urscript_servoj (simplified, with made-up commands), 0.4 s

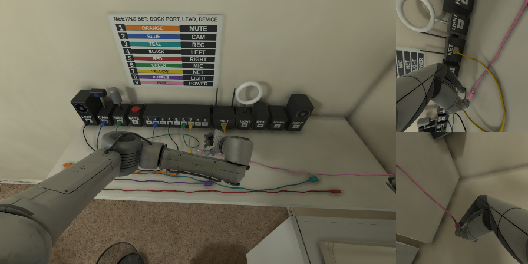R joints -21 62 9 124 11 -82 25, 402 -678 144, -18 -62 -77, 96 -28 0, 0, tips 17 39 135, 17 62 137, 7 48 71, -11 45 63. L joints 61 10 -87 92 16 -109 67, 589 -35 39, 14 63 -76, -97 22 0, 8, tips 16 -33 134, 17 -68 136, 7 -47 80, -11 -44 71. Torso joints 884. Base. Head 0 47. Camera 134 -4 632, 68 0 -73, 0 -100 0
right: servoj([-0.3638, 1.0883, 0.1505, 2.1666, 0.1865, -1.4289, 0.4378])
right: rq_move(255)
right: set_thumb([0.017, 0.039, 0.135])
right: set_index([0.017, 0.062, 0.137])
right: set_middle([0.007, 0.048, 0.071])
right: set_ring([-0.011, 0.045, 0.063])
left: servoj([1.0728, 0.1720, -1.5269, 1.6012, 0.2762, -1.9057, 1.1619])
left: rq_move(235)
left: set_thumb([0.016, -0.033, 0.134])
left: set_index([0.017, -0.068, 0.136])
left: set_middle([0.007, -0.047, 0.080])
left: set_ring([-0.011, -0.044, 0.071])
set_torso([0.884])
set_base([0.000, 0.000, 0.0000])
set_head([-0.0011, 0.8190])

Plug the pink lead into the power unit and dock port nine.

right: servoj([-0.3645, 1.0879, 0.1514, 2.1658, 0.1869, -1.4275, 0.4373])
right: set_thumb([0.018, 0.048, 0.133])
right: set_index([0.018, 0.054, 0.134])
right: set_middle([0.007, 0.048, 0.070])
left: servoj([1.0578, 0.1863, -1.5585, 1.5705, 0.2486, -1.8269, 1.1480])
left: set_thumb([0.015, -0.033, 0.134])
left: set_index([0.016, -0.068, 0.136])
set_head([-0.0022, 0.8187])
